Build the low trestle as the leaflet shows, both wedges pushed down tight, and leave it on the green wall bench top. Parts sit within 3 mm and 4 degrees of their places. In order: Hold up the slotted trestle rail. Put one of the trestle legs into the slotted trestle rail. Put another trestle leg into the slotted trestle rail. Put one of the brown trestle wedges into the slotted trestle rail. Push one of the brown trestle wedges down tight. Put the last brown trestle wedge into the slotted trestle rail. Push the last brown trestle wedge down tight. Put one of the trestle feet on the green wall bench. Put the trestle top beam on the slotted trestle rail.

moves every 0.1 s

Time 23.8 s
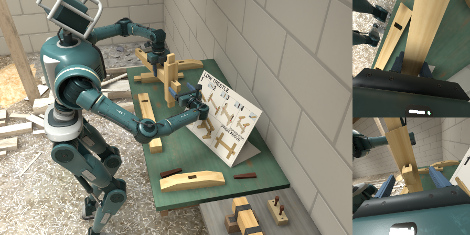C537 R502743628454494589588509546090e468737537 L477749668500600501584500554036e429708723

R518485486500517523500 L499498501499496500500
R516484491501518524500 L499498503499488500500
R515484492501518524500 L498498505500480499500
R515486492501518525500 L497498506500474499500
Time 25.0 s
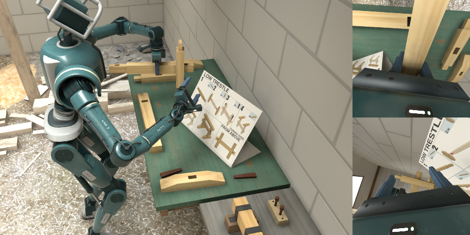C537 R519732611542488590541591494090e448739506 L474749676499600500489500599036e423709728

R509503479503516526500 L497498508500470499500
R508505479503516526500 L497498508500470499500
R507506478503516526500 L497498508500470499500
R506507477502516525500 L497498508500470499500
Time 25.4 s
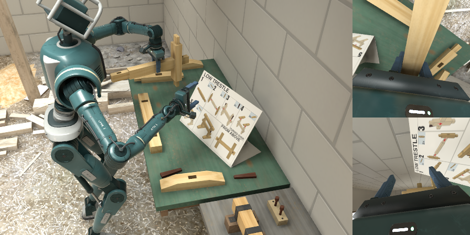C537 R522734602564504577502600493090e444735500 L472749680500600500447500585036e420710730

R504508475502516525500e494492491 L497498508500470499500
R503509474502517525500e495493493 L497498507501470499500
R501511475502517525500 L497498507501470500500
R501511474502518525500 L497498508501470500500
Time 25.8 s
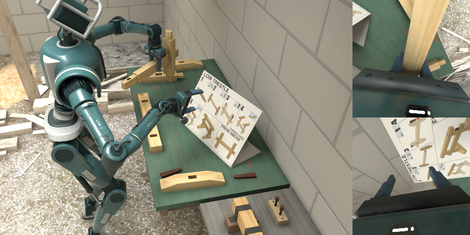C537 R523738592575527561466594501090e442732496 L471749683500600500416500554036e417710731

R499512473502518525500 L498498508500471499500e495497503
R498512473502517525500 L498498507501473499500e494497504
R497512473501517525500 L497498506501477500500e494498504
R495512473501518525500 L498498504501483500500e497499502
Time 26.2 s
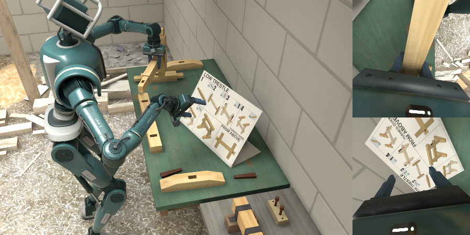C537 R523743581574553542437576516090e443728495 L470749686500600500402500519036e415709733

R493514472500518525500 L499498503501490500500e499499501
R491514470499518524500
R490513469498518524500
R488513469498518525500
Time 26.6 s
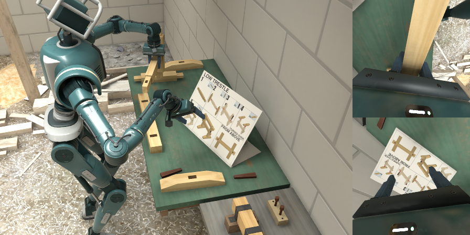C537 R519749568560577524421551535090e445725495 L470749686500600500401500513036e414709733

R486513470498518525500
R485514469497518525500
R484514469496518525500 L500498500500499500500
R483513469496517524500
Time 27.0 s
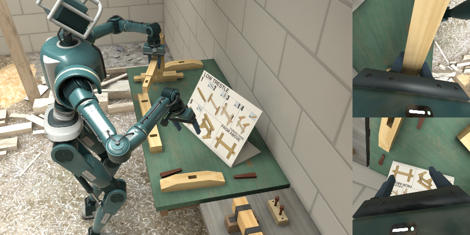C537 R512755556533594509420523555090e447723496 L470749686500600500401500512036e414709733

R483511471496517523500
R484510472496516522500
R487508477497513519500
R491506484498510514500
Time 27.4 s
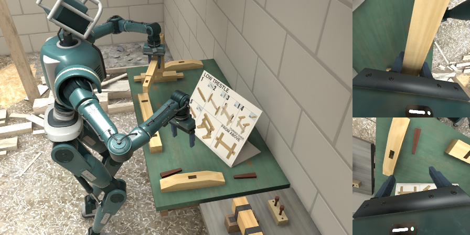C537 R506758545505600501429503571090e449723497 L470749686500600500401500512036e414709733

R494504490499506508500
hold
R499500498499501501500
hold
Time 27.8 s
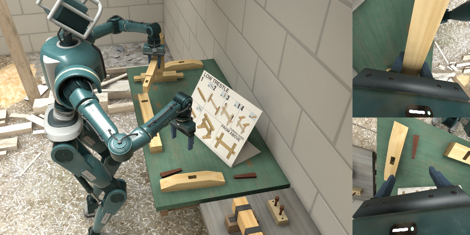C537 R505759543500600500432500573090e449723497 L470749686500600500401500512036e414709733

R500500500500500500500
R500500500 B500501501
B500504503
B501509506
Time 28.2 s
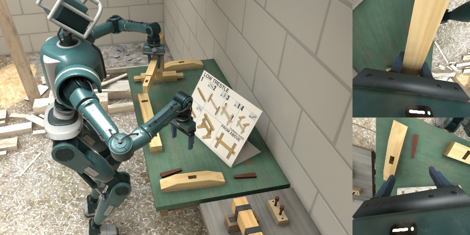C537 R505759545500600500432500573090e450723498 L470749688500600500401500512036e414709734

B502514510
B502519514
B502523517
B503527519
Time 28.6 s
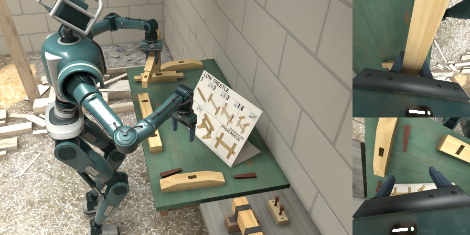C537 R507759559500600500429500570090e453723508 L465749700500600500400500508036e408709742

B503530521
L500499500501500500500 B503533524
B503536526
B504538527
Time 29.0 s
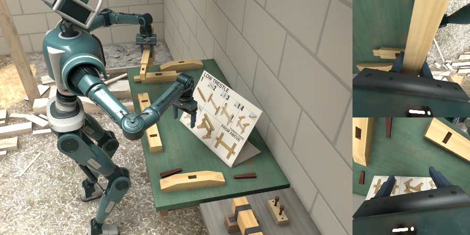C537 R508759582500600500424500565090e457723527 L456749720500600500400500501036e397709757

B504539528
B503539528
B503539528
B503538528
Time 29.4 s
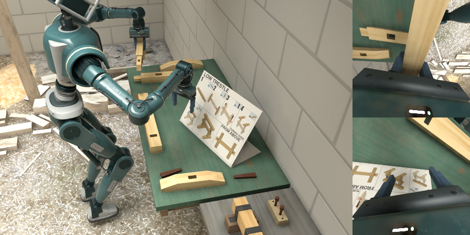C537 R507759609500600500419500558090e461723550 L444749742500600500400500492036e382709775

B504537527
B503535526
B503533524
B503530521
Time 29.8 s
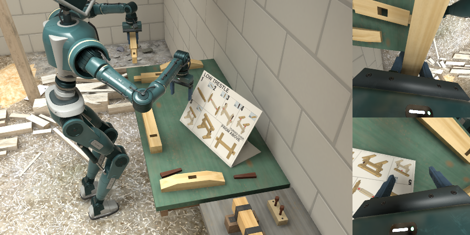C537 R505759633500600500415500552090e463723571 L432749761500600500401500485036e367709789

B503527518
B502523516
B502518514
B501513510
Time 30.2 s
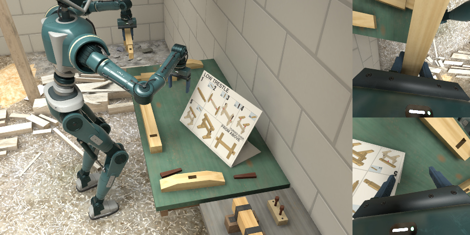C537 R502759647500600500413500548090e464723585 L424749772500600500402500481036e357709799

B501508506
hold
hold
hold
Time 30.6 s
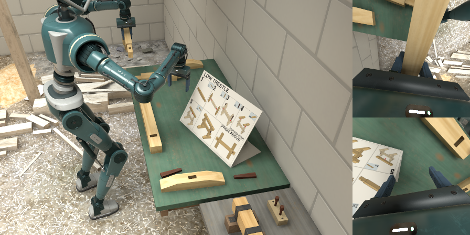C537 R502759649500600500412500548090e464723588 L423749774500600500402500480036e355709800

R496501510500493500500
R492502523500484500500e508501514
R489504535500476500500e512500522
R488504541500472500500e513502528
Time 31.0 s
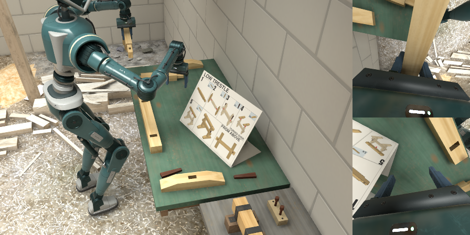C537 R499760660500600500403500525090e467723593 L423749774500600500402500480036e355710800

R486505545500469500500e514499532
R486505545500469500500e512500533
R486505545501469500500e510502535
R486505545501469500500
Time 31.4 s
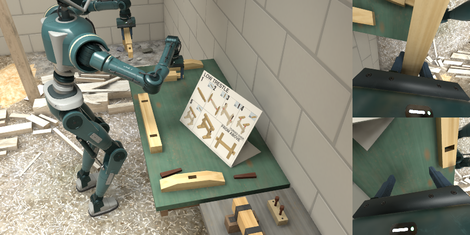C537 R493763679500600500402500480090e472724607 L423749774500600500402500480036e355709800

R486505545501469500500
R485505545500469500500
R485505545500469500500
R486505545501469500500
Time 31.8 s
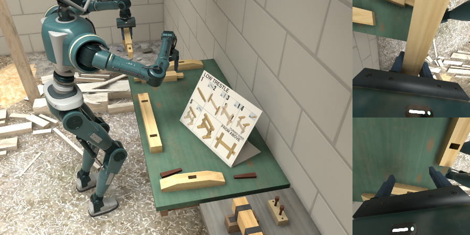C537 R487765698500600499421499439090e474725624 L423749774500600500402500480036e355709800

R486505545501470500500
R486506544501470500500
R485505545501469500500
R485505544501469500500
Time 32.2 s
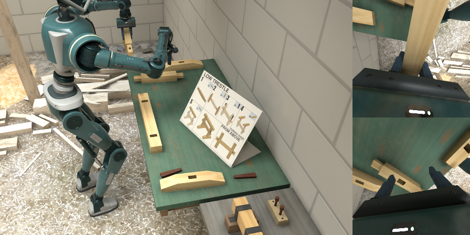C537 R482767717499600500455500411090e473724641 L423749774500600500402500480036e355709800

R485505545501469499500
R486505544500469499500
R487504542500471500500
R488504538501474500500
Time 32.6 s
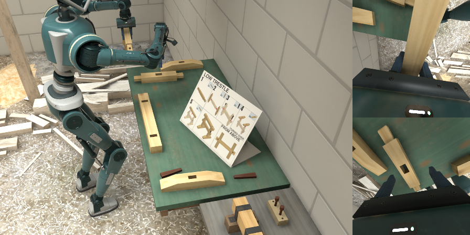C537 R476769735500600499496499400090e468721659 L423749774500600500402500480036e355709800

R491503529501480500500
R493502519501486500500
R497501510501493500500
hold
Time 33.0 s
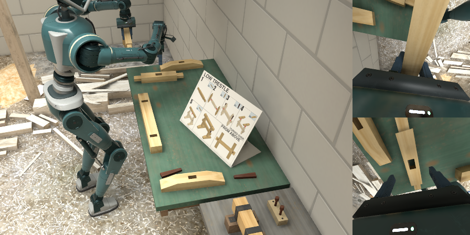C537 R474770742500600500513500401090e463720668 L423749774500600500402500480036e355709800

hold
hold
R498513499
R496527498
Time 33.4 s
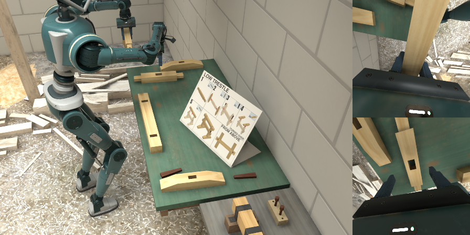C537 R474774742500600500513500401090e463720668 L423749774500600500402500480036e355709800

R495541497
R494546497
R495543498e493516500
R497534499
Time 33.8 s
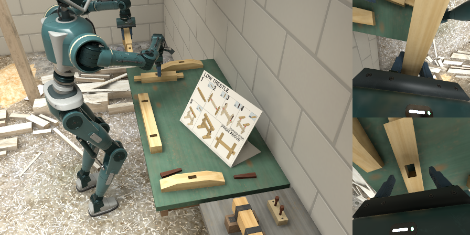C537 R472791741500600500513500401090e460728668 L423749774500600500402500480036e355710800

R499525499
R499519499
R500514500
R499512500
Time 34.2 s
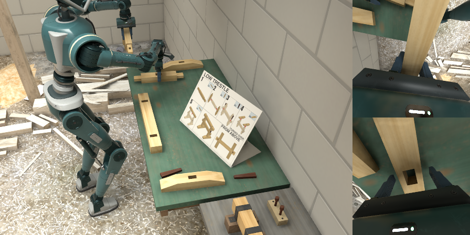C537 R472799741500600500513500401090e458731668 L423749774500600500402500480036e355710800

R500508500
hold
hold
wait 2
R500499499500500500460
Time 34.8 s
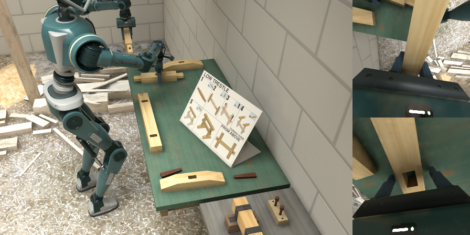C537 R472801741500600500513500401090e457732669 L423749774500600500402500480036e355710800

R500499499500500500460
R500500500500500500460
R500500500500500500460
R499500500500500500460
